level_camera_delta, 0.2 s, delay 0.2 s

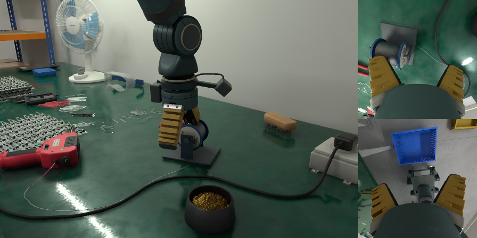R -206 34 -223, 0 100 0, -71 0 -71, 87. L 2 227 556, 2 100 5, -37 6 -93, 87. Camera 1048, 0 33 94, 100 1 0

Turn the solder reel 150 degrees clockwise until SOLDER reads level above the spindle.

R500500500 L519503492499500501499
